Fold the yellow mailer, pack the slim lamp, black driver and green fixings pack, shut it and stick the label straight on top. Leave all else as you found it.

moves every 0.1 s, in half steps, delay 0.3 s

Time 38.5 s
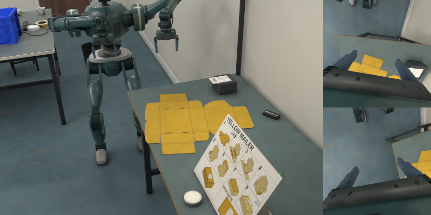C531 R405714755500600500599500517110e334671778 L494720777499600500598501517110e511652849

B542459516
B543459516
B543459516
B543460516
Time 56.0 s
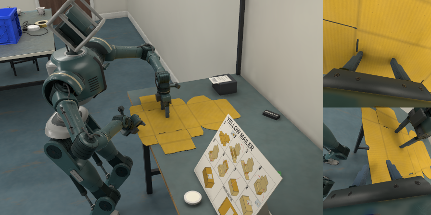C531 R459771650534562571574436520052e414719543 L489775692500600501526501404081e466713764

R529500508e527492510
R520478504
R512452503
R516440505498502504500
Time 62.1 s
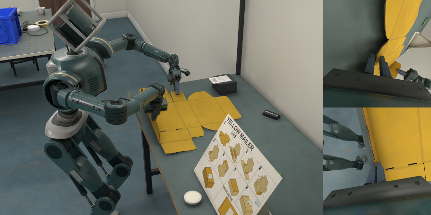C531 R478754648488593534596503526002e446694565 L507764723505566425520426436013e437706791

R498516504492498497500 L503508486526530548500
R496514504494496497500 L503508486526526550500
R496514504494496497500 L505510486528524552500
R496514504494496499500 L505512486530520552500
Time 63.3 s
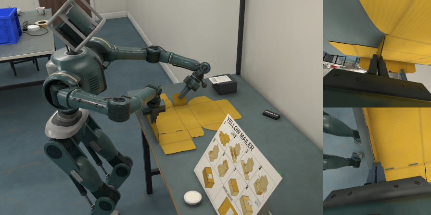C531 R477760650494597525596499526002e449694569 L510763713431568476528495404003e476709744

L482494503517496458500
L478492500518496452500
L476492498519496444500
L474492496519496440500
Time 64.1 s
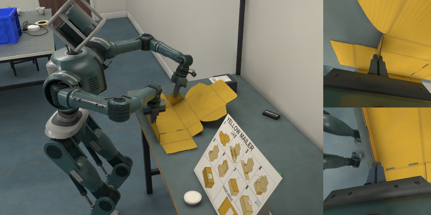C531 R477760650493596525596499528002e449694569 L502761712474596492528500404002e464698770

L469510493517498440500
L469514495517498442500
L471518494519498442500
L475520494519498442500
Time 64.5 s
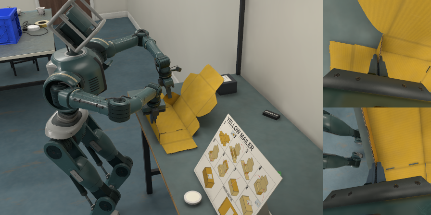C531 R477760650493596525596499528002e449694569 L496761710518598506529501404002e458695776

L479520494516498451500
L488516495508498471500
L494512499
hold
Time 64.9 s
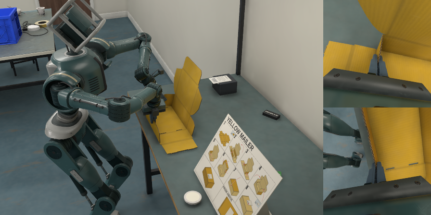C531 R477760650493596525596500529002e449694569 L490763708557580518529501404002e462701772

hold
L498508500500500500500
L494510499501500494500
L494512499503500490500e510510481
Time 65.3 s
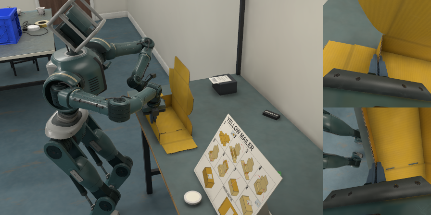C531 R477760650493596525596500529002e449694569 L488765708568570521529500404002e465705768

L492510499501498492500e512502481
L494508499500498496500e509498489
hold
hold
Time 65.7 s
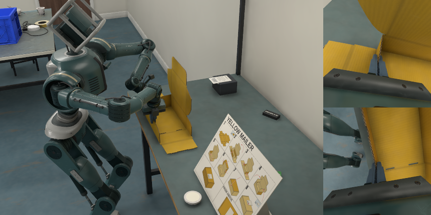C531 R477760650493596525596500529002e449694569 L487765708572566522529501404002e466707765

hold
R502504496 L498508498
R501504494 L500508496502502498500 B499500502
R501504492 L501508492 B499500504
R499504490498506502500 L501508490 B500499506
R499504488498508502500 L501508488500504498500 B500499508
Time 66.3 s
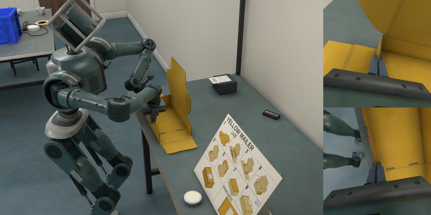C531 R476760650493596525596500529002e449694569 L487766708572565522529500404002e467706764

R499504486498508502500 L503508486500504498500 B499499510
R501504484498508502500 L505508484500504498500 B499499511
R499504482498508502500 L505508482500506498500 B499498512
R499504480498510502500 L507508480500506498500 B499498514
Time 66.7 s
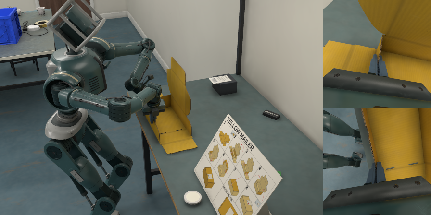C531 R476760650493596525596499529002e449694569 L487766708572565522529500404002e466706765

R499504478498510502500 L509508478500506498500 B499498516
R499504476498510502500 L509508476500508498500 B499498517
R499504474498512502500 L509508474500508498500 B499498518
R498504474498512502500 L510508472500508498500 B499498519
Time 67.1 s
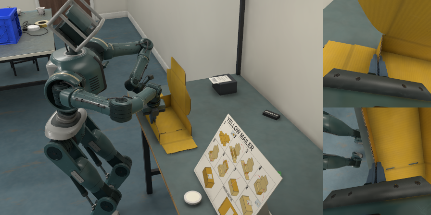C531 R476760650493596526596499529002e451694568 L487766708572565522529500404002e463706765

R498504472498512502500 L512508470500508498500 B499498521
R499504470498512502500 L513508470500510498500 B499498522
R499504470498514504500 L513508468500510498500 B498497523
R500504470498514504500 L514508469500510498500e515500477 B498497523
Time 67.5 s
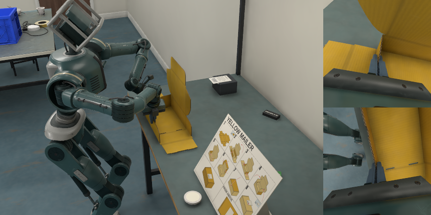C531 R476760650493596526596499529002e453693567 L487766708572565522529500404002e459706766

R498504470498514502500 L514508467500510498500 B498497524
R499504468498514502500 L513508467500510498500 B499498524
R497502468498514502500 L513508467500510498500 B499497525
R498502468498514504500e485492478 L514508465500510498500 B499497525
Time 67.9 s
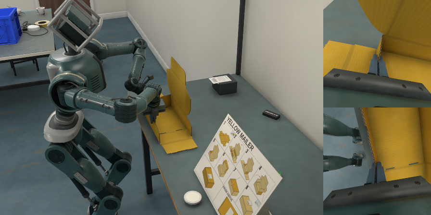C531 R476760650493596526596499529002e455693566 L487766708572565522529501404002e454705766

R499502467497514504500 L517508466500510498500 B498497526
R499502467498514502500 L516506466498510498500 B498497525
R500502467498514502500 L516506466498510498500 B498497525
R498502467498514502500 L515506466500510498500 B499497525
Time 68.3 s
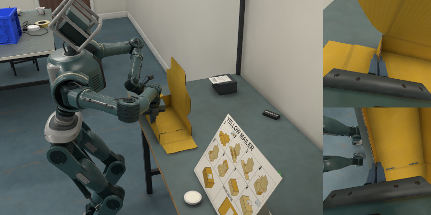C531 R476760650493596526596499529002e459693565 L487766707572565523529501404002e450705766

R499502467497514503500 L515506467500510498500 B499497525
R499502469497514503500 L516506469500510498500 B498497525
R500502469500514502500 L516506469499510498500 B498498524
R500502469499512502500 L514506471499510498500e514498481 B499498523
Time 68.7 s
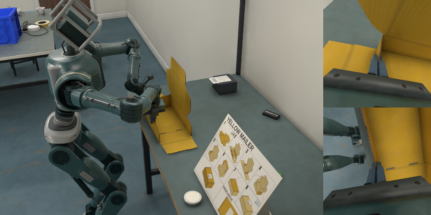C531 R476760650493596526596499529002e461692564 L487766707572565523529501404002e444705766

R500502471497512503500 L514506473501510498500 B499498522
R500502473497512503500 L515506473501510498500 B499497522
R500502475497512501500 L514506475499510497500 B498497521
R500502475499512502500 L512506477499508497500 B499498519
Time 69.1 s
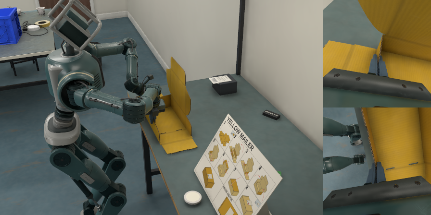C531 R476760650493596526596499529002e464692564 L487766707572565523529501404002e439704766

R500502477499512504500 L512506479499508497500 B499498518
R500502478499512504500 L512506481499508497500 B499498517
R501502481 L511506483499508497500 B499498516
R501502481497510501500 L511506485499506497500 B499499514
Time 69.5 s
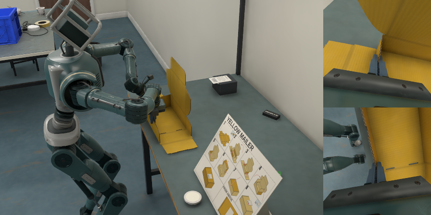C531 R476760650493596526596499529002e466693563 L487766707572565523529501404002e435704765

R501502483 L508506486499506497500 B499499512
R502502486499508502500 L507506490 B499499510
R501502487498508504500 L506506492499504497500 B499499509
R500502489 L505506494499504497500 B500499508
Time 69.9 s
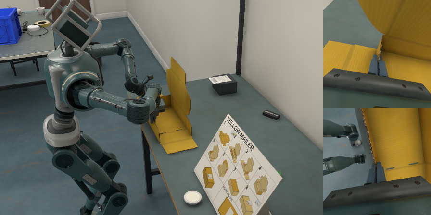C531 R476760650493596526596499529002e468693563 L487766707572565523530500404002e432704765

R500502491497506501500e497490497 L504506495 B500499506
R501502494497506501500e499490497 B500499504
Re500498500 L502506501501502498500
hold
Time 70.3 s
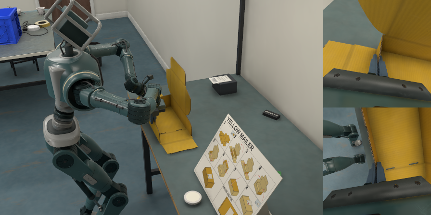C531 R476760650493596526596499529002e469693563 L487766707572565523530500405002e430705764

hold
hold
R496500518500498500500 L496500518500500500500
R490500535 L490500535
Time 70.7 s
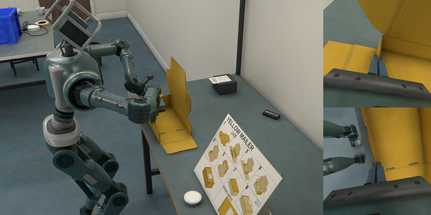C531 R476760650493596526596499529002e469692563 L487766707572565523529501404002e429705764

R487500547 L489500546
R488500543 L490500544
R491500538 L491500538
R490502535501502503500 L492500536
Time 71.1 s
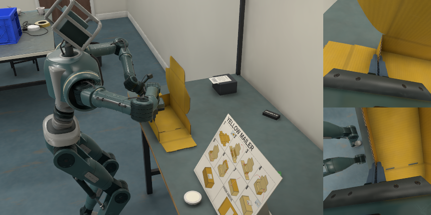C531 R475760654493596526595499530002e471692566 L485766712572566523529501404002e427704767

R491500529 L492500530e478492523
R493500523 L493500523e483492516
R496500513 L498500514e493496505
hold
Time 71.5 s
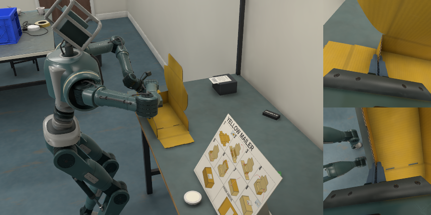C531 R473760662493596526595499530002e476692573 L483766719572566522529501404002e421703773

hold
hold
R500496500500502500528 L501502503
R499488497498502499533 L501506503
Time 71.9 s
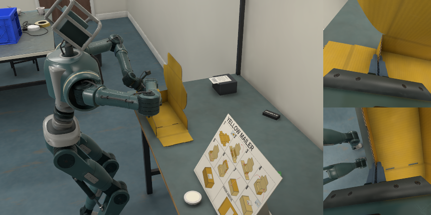C531 R472760665493596526595499530002e478693577 L482766722572566522529501404002e419701776

R497456479490500497500 L501508503
R492432456484498497500e487454481 L501510498
R473442436486498498500
R451472426
R442504426
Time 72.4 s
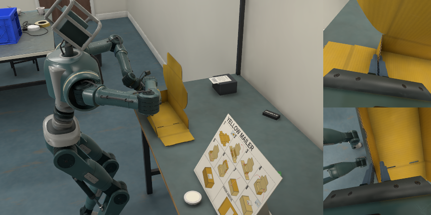C531 R472756663494597523596499530021e477690576 L482766722572565523529501404002e419702776

R446528437
R464564465
R485586489499500502527e503530499
R517564484
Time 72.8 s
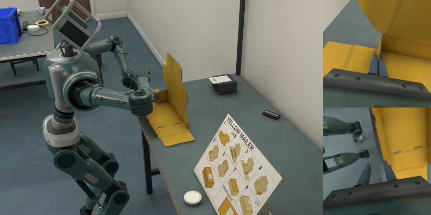C531 R463749649495598517595499530035e470687565 L482766722573564523530501405002e419702775

R544526468501500498540
R566506474503500490500
R570504498506500483500
R563502530504500482500
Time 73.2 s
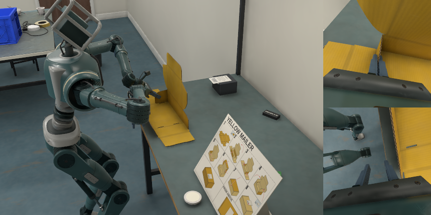C531 R460763643495598516595500530045e468692561 L482766722573564523530501404002e419702775

R547500556504500487500
R526498575502500492500
R508496577502500496500
R499496566e540492565
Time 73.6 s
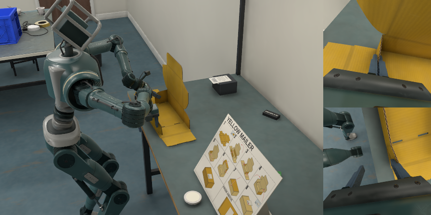C531 R473763641504598519595490530076e465693558 L482766722573565524530501405002e419702775

R497498552500500500470
R492500545
R486502542502500501460
R480504537502498501462
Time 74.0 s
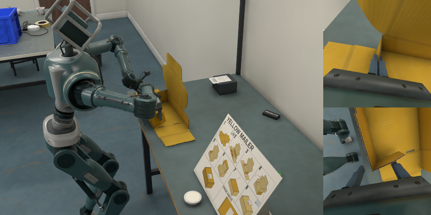C531 R476763656508598520594486530076e475692572 L482766722573564523530501405002e419702775

R478506532
R484504519500500500500
hold
R501500503
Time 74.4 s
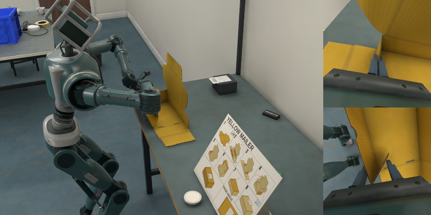C531 R473763665508598521594486530048e479692581 L482766722573564524530501405002e419702775

R502500501500500500490
R502500501500500500490
R503502499500500500494
hold
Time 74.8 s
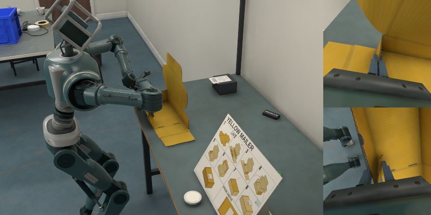C531 R471763667508598521594486530028e481693584 L482766722573564524530501405002e419702775

hold
hold
hold
R500500500
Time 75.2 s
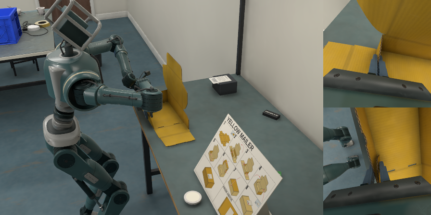C531 R471763667508597521594486530014e481693584 L482766722573564523530501405002e419702775

R500500500500500500526
R502498501
R506494501500500500528
R511482501
R509466500
R503436495e493462488
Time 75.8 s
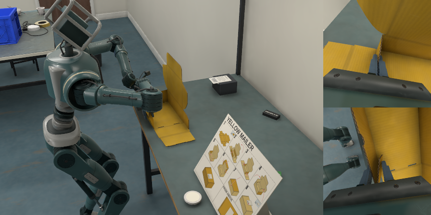C531 R471763667508597521594486530031e481693584 L482766722573564524530501405002e419702775

R498416490
R497438492
hold
R500500500
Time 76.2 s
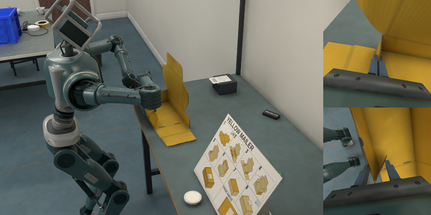C531 R472753667508597521594486530046e480689582 L483766722573564523530501405002e419702775

hold
hold
hold
R504502502
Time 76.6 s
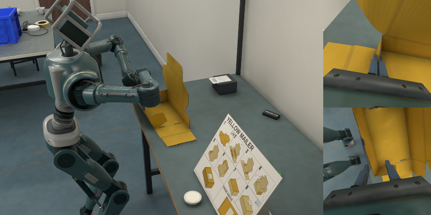C531 R472748666508597521594486530046e479685580 L483766722573564523530501405002e419702775

hold
hold
hold
R537500478507522517460
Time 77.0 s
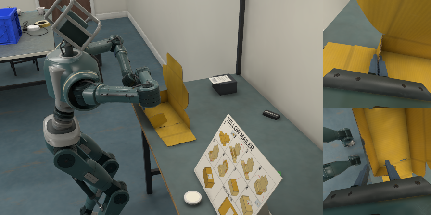C531 R472748666508597521594486530046e479685580 L483766722573564523530501405002e419702775

R573498455515546534460
R593496440518558542460
R590498441518556542500
R590498446518556542500
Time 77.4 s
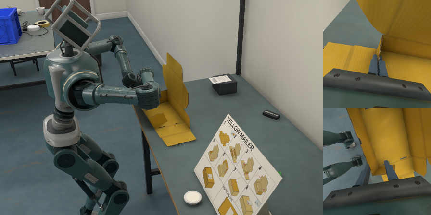C531 R477748663503597524598492520036e478686578 L482766722573564523529501404002e419702775

R591498444518558542500
R590498446518558542500
R589502452518556542500
R588510469514554544500e510512511
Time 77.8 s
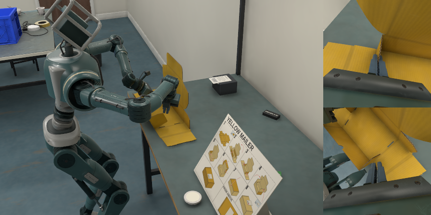C531 R495747651486591539595523480000e470691563 L483766722573564523530501405002e419702775

R584516487513552548500
R584520500509550551500
R581526507510548549500
R564530524509542542500
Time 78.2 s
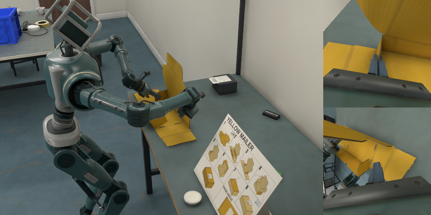C531 R514747642478579557568554451000e468695561 L483766722573564524530501405002e419702775

R541534540505532531500
R510538562503518517500
R483540574
R458528546504502487500
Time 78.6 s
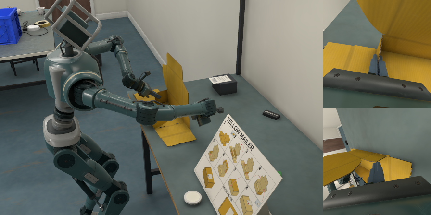C531 R528752645474566570529575440000e476701573 L483766722573564524530501405002e419702775

R444512506505500471500
R441502485495504460500 L500508500
R446500492479506457500
R451498505470510457500e477442460
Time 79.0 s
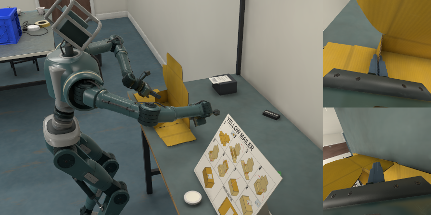C531 R523759656478564573526576441000e477705577 L483766722573564523530501404002e419702775

R454498513465512461500e494432488 Le499500502
R457498521471512464500e504442506
R463500527477512465500e510458516
R467502533482512463500
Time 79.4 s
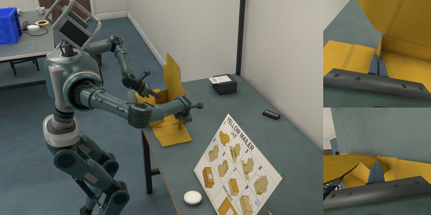C531 R513759655504578562543555428000e469697562 L483766722573564523529501404002e419702775

R472502544486512464500
R478502556491512467500
R492500567498508468500
R508498572503506470500e536522568
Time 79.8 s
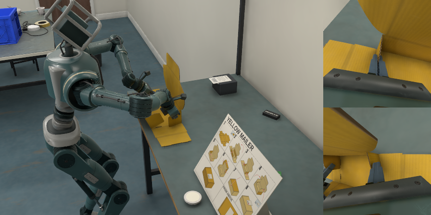C531 R505759661531583547547530417000e471688565 L483766722573564523529501404002e419702775

R527498568507504477500e529520565
R539500557507502481500e521518550
R533502533e511514528
R510500507e502500505
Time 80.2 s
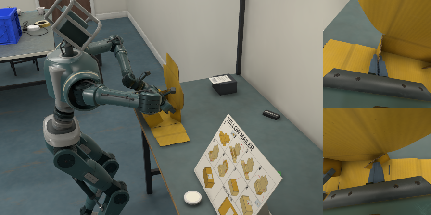C531 R504759674551574544547518414000e478692578 L483766722573564523529501404002e419702775

R480500473498498508500
R462498444494498517500
R463486434494498526500
R469470443493496532500
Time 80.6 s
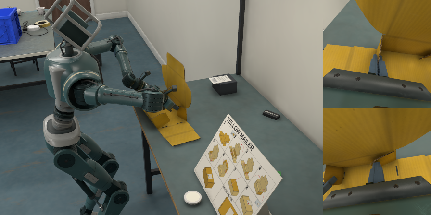C531 R508759679555570545548517414000e481694585 L483766722573564523529501404002e419702775

R472446462495496533500
R472432480497496530500
R479450492499496520500e485464486
Re494482495
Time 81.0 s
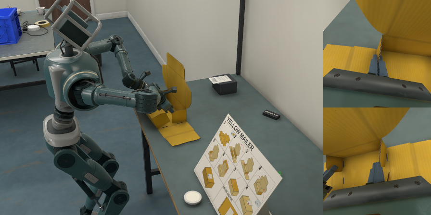C531 R501755667539581543546523414000e476688574 L483766722573564523529501404002e419702775

hold
hold
hold
R501512485480508491530
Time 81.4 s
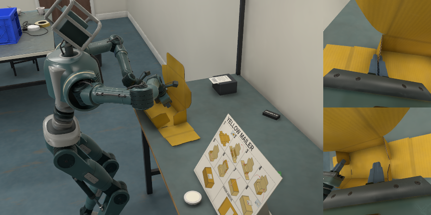C531 R497746666529585544545528415000e472681569 L483766722573564523529501404002e419702775

R503524470462514482500
R503538470463514480500
R501556479474510485500
R499580488486504493500e522526537
R499590497e518540531
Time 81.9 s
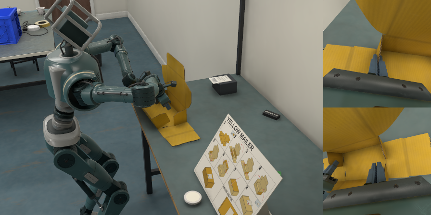C531 R497749663536588531542514410007e475679574 L483766722573564523529501404002e419702775

R500572500500500500496e512534521
R499544502e506526510
R499518502e503510504
R502506501500500500496
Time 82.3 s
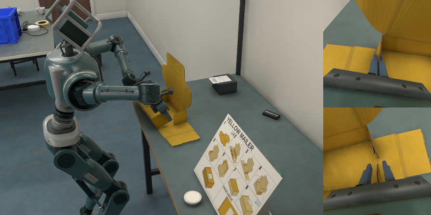C531 R497764660543588518539500408030e479684582 L483766722573564523529501404002e419702775

R511504505
R523506509
R529508514
R532512513
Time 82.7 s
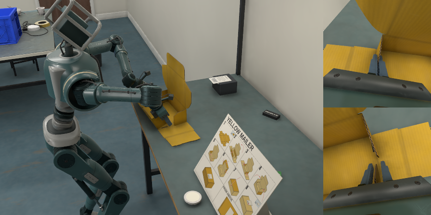C531 R497769660543588518539500408022e480687583 L483766722573564523529501404002e419702775

R530516512
R526518510501500498491
R521516508
R515516505500502496482
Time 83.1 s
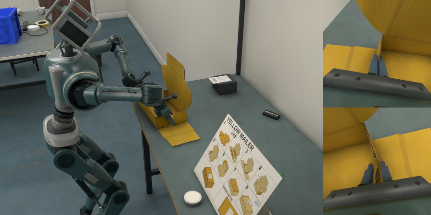C531 R502769662542589518539500408022e481687585 L483766722573564523529501404002e419702775

hold
hold
hold
hold
